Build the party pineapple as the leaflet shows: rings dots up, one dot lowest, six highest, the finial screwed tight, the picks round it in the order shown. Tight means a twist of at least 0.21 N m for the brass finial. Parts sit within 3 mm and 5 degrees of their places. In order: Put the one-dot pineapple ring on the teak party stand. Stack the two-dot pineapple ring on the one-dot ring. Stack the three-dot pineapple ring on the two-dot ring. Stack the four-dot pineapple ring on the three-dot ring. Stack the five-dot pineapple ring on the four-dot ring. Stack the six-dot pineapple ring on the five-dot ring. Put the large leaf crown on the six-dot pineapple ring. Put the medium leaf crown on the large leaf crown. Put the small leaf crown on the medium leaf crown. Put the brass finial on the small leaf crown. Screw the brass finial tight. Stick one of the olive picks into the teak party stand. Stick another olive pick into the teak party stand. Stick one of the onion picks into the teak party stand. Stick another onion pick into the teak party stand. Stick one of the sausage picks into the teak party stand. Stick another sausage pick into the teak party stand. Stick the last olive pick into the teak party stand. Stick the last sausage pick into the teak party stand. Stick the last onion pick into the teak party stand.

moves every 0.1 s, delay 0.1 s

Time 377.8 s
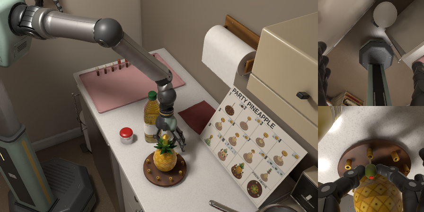C543 R512758463500596473599496486013t500484645i523578644m500514646r477579645e460631481 L346698671500600500593500464126t500576645i523426647m500426647r477426647e280603641

hold
hold
R499500500t500506498m500490496
Rt500502499m500497499
Rt500499500m500501500
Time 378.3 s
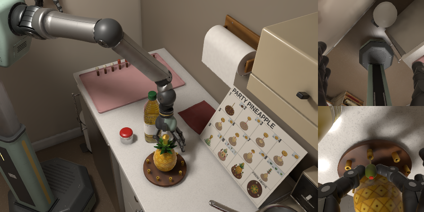C543 R512758463500596473599496486013t500484645i523578644m500514646r477579645e460632481 L346698671500600500593500464126t500576645i523426647m500426647r477426647e280603641

hold
Rt500499500
Rt500499500m500501500
Rt500496500i500502499m500503500r500502499
Rt500492500i500509496m500508500r500509495
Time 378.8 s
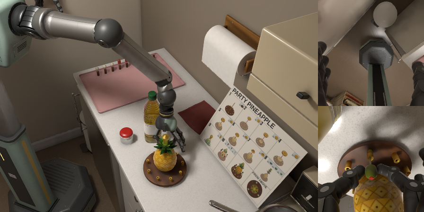C543 R512758463500596473599496486016t500482645i523578644m500516647r477579645e460632481 L346698671500600500593500464126t500576645i523426647m500426647r477426647e280603641

Rt500494500i500513493m500506500r500514492
Ri500514492r500514492
Ri500513491r500513491
Ri500511492r500510492
R499497499i500508494r500507494
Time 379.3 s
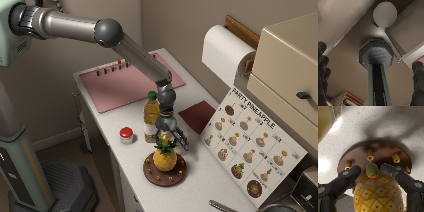C543 R512758463500596473599496486029t500476645i523594636m500523647r477595636e460632481 L346698671500600500593500464126t500576645i523426647m500426647r477426647e280603641

R499487499i500505496r500505496
R499475501500499500500
R507468509502494502500
R516469520503487504500i500501499
R526479531504480507500
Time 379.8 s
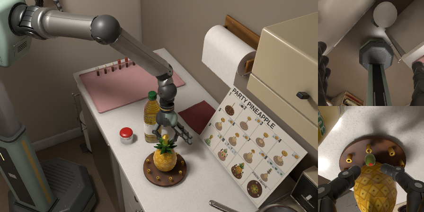C543 R513749465500597474599497489029t500475645i523601630m500523647r477603629e458627479 L346698671500600500593500464126t500576645i523426647m500426647r477426647e280603641

R532489539504475509500
R530495544505473508500
R523497549505470506500
R512497550504468504500
R502496551503467502500
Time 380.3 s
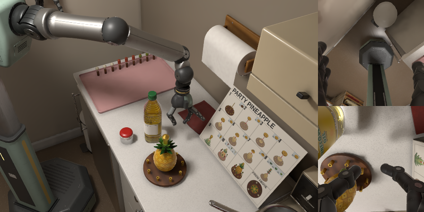C543 R529744487497598482593510535030t500475645i523601630m500523647r477603629e465636490 L346699671500600500593500464126t500576645i523426647m500426647r477426647e280603641

R496497552503467500500
R492499553503467499500
R489500552503468498500
R486501553503468498500e500503499
R484501552503469497500
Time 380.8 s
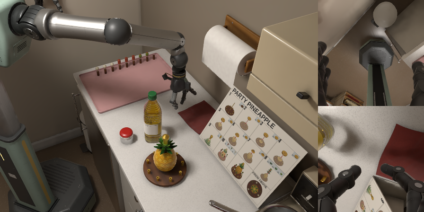C543 R527743516505599487555508583030t500475645i523601630m500523647r477603629e466637493 L345698671500600500593500464126t500576645i523426647m500426647r477426647e280602641

R484501551504471496500
R483502550503471494500
R482503551503471493500
R482504550503473492500
R482504552503474491500
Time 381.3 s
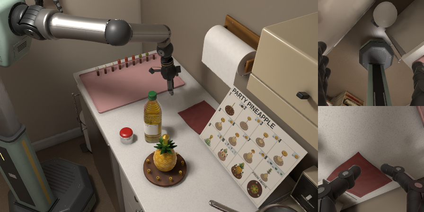C543 R519745544518598499502501600030t500475645i523601630m500523647r477603629e466638493 L346698671500600500593500464126t500576645i523426647m500426647r477426647e280602641

R483505550503477490500
R483506550504478489500
R482507550504478487500
R481507549504479486500
R481508550505480485500
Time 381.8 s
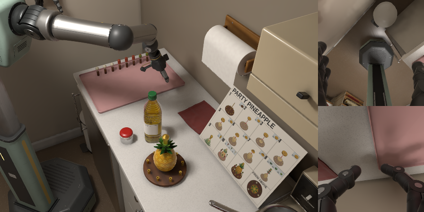C543 R512748570531594514462499593030t500475645i523601630m500523647r477603629e468646497 L346698671500600500593500464126t500576645i523426647m500426647r477426647e280602641

R482507549505481485500
R482506550504482487500
R482504551502482489500
R483501550500483493500
R482499551498483496500
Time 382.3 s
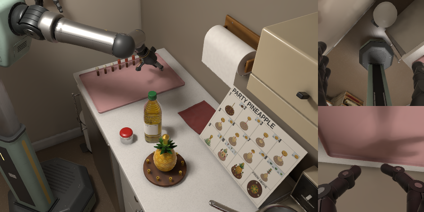C543 R502752601545582536430508571030t500475645i523601630m500523647r477603629e468660505 L346698671500600500593500464126t500576645i523426647m500426647r477426647e280602641

R482494550495485501500e499523538
R482491550492486505500e497522550
R483485551488486510500e494518566
R483485547485488514500
R484486541485491514500
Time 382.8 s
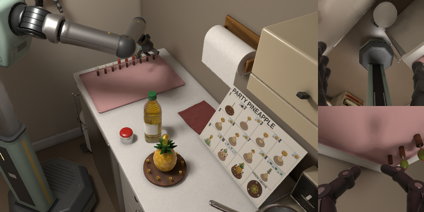C543 R493750629530588537412510546030t500475645i523601630m500523647r477603629e466673528 L346698671500600500593500464126t500576645i523426647m500426647r477426647e280602641

R484492534487492512500e482486576
R487496527489493510500e479478568
R493503517493496506500e481483549
R496512506497499502500e487495527
R499510500
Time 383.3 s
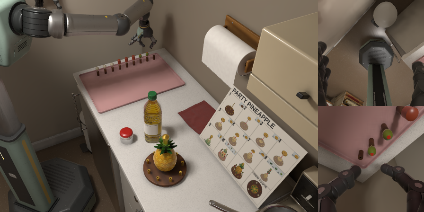C543 R486748646506598519405500531030t500475645i523601630m500523647r477603629e458667563 L346698671500600500593500464126t500576645i523426647m500426647r477426647e280602641

R499503498
hold
hold
hold
hold
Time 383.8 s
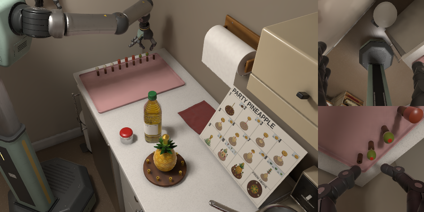C543 R486751646506598518405500531030t500475645i523601630m500523647r477603629e457667565 L346698671500600500593500464126t500576645i523426647m500426647r477426647e280602641

hold
R498498499
hold
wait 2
R497505499
R497513499
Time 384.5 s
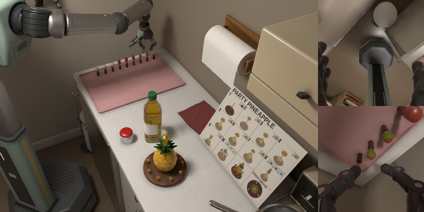C543 R486751647506598519405500532030t500475645i523601630m500523647r477603629e457667565 L346698671500600500593500464126t500576645i523426647m500426647r477426647e280602641

R498519499
R499519499
R498517499
R498512499
R498505498
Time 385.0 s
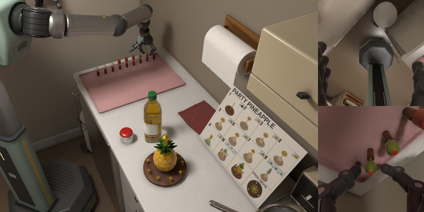C543 R485761647506598518405500532030t500475645i523601630m500523647r477603629e454671567 L346698671500600500593500464126t500576645i523426647m500426647r477426647e280602641

hold
hold
hold
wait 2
Rt500503500m500496500
Rt500504500m500495500
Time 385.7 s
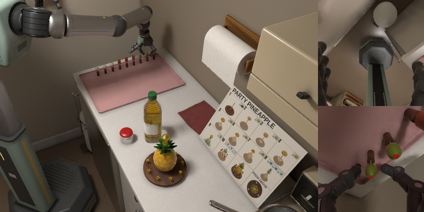C543 R485762647506598518405500531029t500475645i523601630m500523647r477603629e454671567 L346698671500600500593500464126t500576645i523426647m500426647r477426647e280602641

Rt500504500m500495500
Rt500504500m500495500
Rt500504500m500495500
Rt500504500m500495500
Rt500504500m500495500
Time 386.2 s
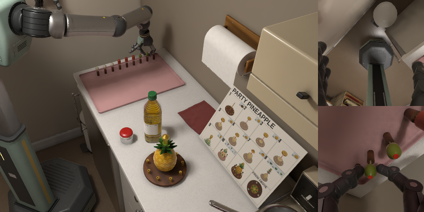C543 R485762647506598518405500531017t500481645i523601630m500515647r477603629e454671567 L346698671500600500593500464126t500576645i523426647m500426647r477426647e280602641

Rt500501500m500497499
Rt500504499i500499500m500492497r500498501
Rt500507497i500496503m500488494r500495504
R498493499t500508497i500494505m500487494r500494505
R498482499t500509497i500494504m500487495r500494505
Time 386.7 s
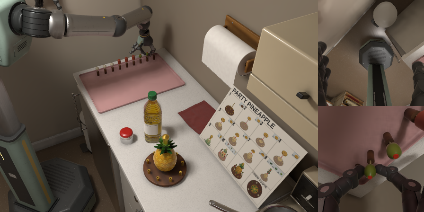C543 R485762647506598518405500531013t500482645i523596635m500513646r477599632e454671567 L346698671500600500593500464126t500576645i523426647m500426647r477426647e280602641

R498470497i500496503r500494505
R497464494i500497502r500493505
R494468485501500499500r500493504
R491481472502501497500r500493504
R489490461503502496500i500501499r500493504
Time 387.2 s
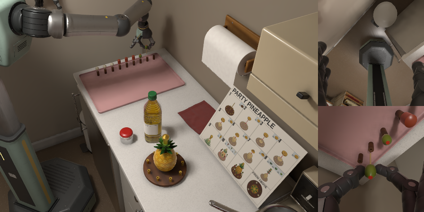C543 R484747643508598520405501532013t500483645i523588641m500513646r477589639e459667560 L346698671500600500593500464126t500576645i523426647m500426647r477426647e280602641

R487493454504501496500r500493504
R485494449505501496500r500493504
R485495448504501497500
R485495447502501499500r500496502
R486495448501501500500
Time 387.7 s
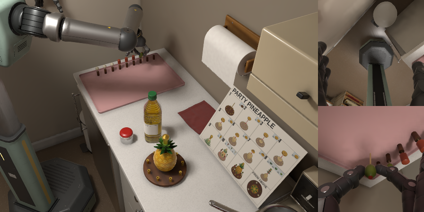C543 R478744617516595526406506535013t500483645i523585643m500513646r477580644e468666528 L346698671500600500593500464126t500576645i523426647m500426647r477426647e280602641

R487496448500501502500
R489496448499501504500
R490495448498501505500
R491495447497501506500
R491496447497501506500
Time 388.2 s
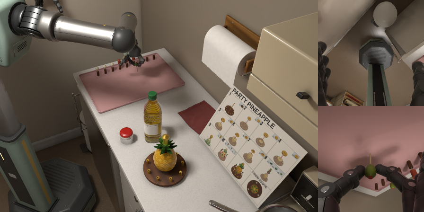C543 R472742589512596525407502537013t500483645i523584643m500513646r477579645e469651503 L346698671500600500593500464126t500576645i523426647m500426647r477426647e280602641

R492496446496501507500
R493496448496501507500e487469473
R494496446496501506500
R494497448497501505500
R495497446497501504500
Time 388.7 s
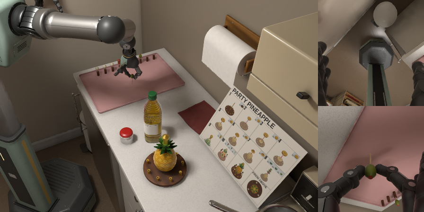C543 R469740560501598518408494539013t500483645i523584643m500513646r477579645e462631485 L346698671500600500593500464126t500576645i523426647m500426647r477426647e280603641

R497497447497501503500
R497498446
R498498447498501500500
R498498447e477478482
R499498447499501498500e476481483
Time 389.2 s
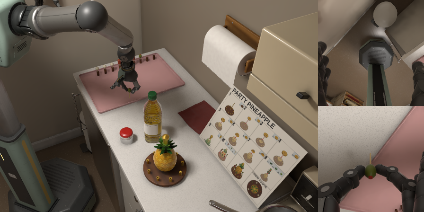C543 R468739531498599514409493541013t500483645i523584643m500513646r477579645e450613474 L346698671500600500593500464126t500576645i523426647m500426647r477426647e280603641

R500498446499501497500e476481485
R500498447499501497500e477484487
R501499446500501496500
R501499447500501496500
R502499446500501496500
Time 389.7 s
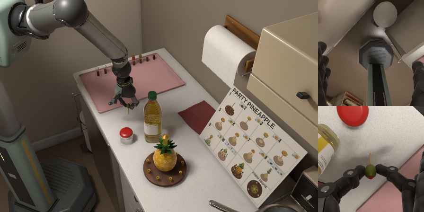C543 R469739502504599513410498543013t500483645i523584643m500513646r477579645e436604465 L346698671500600500593500464126t500576645i523426647m500426647r477426647e280603641

R504500447500501496500
R505500448500501496500
R506500447500501496500
R508501447500501497500
R511502448500501497500e500505497
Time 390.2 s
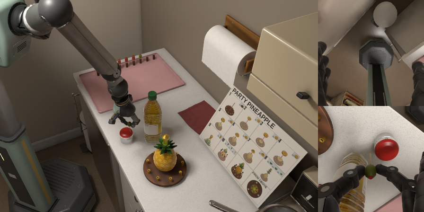C543 R473739473511599513411505544013t500483645i523584643m500513646r477579645e427601460 L346698671500600500593500464126t500576645i523426647m500426647r477426647e280603641

R515503449501501498500e506508499
R518504451501501499500
R523505454501501501500
R528507456502501502500
R529510461502501503500e515535493
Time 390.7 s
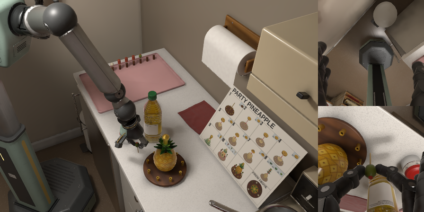C543 R484742447512598515411504546013t500483645i523584643m500513646r477579645e429607458 L346698671500600500593500464126t500576645i523426647m500426647r477426647e280603641

R527513465502502502500
R517516478501502501500
R507518490
R500511498499500500500
R499503499
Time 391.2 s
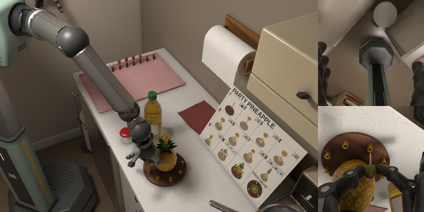C543 R494750435509598517412500548013t500483645i523584643m500513646r477579645e436624455 L346698671500600500593500464126t500576645i523426647m500426647r477426647e280603641

hold
hold
hold
hold
hold
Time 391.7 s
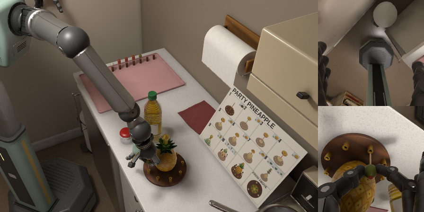C543 R494750435509598517412500548013t500483645i523584643m500513646r477579645e437625455 L346698671500600500593500464126t500576645i523426647m500426647r477426647e280603641

R499500500
hold
hold
hold
R499500499501500499500
R498501499502500499500
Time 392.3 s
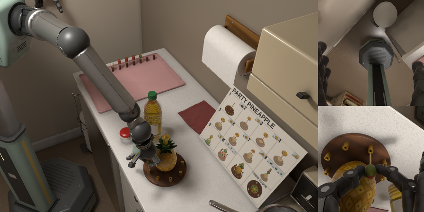C543 R494751435509598517412500548013t500483645i523584643m500513646r477579645e437626455 L346698671500600500593500464126t500576645i523426647m500426647r477426647e280603641

R498501499503500499500
R498500499503500499500
hold
hold
R499501500
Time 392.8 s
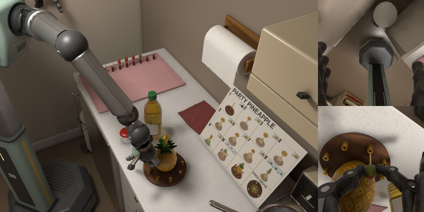C543 R494751435511597520412500547013t500483645i523584643m500513646r477579645e435628454 L346698671500600500593500464126t500576645i523426647m500426647r477426647e280603641

R499503500
R499504499
R499504499
R498506500
R498508500
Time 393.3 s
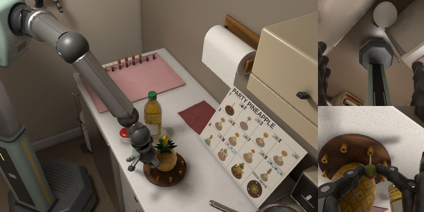C543 R494754435511597520412500547013t500483645i523584643m500513646r477579645e436629454 L346698671500600500593500464126t500576645i523426647m500426647r477426647e280603641

R499509500
R499508500
R499504499
hold
hold
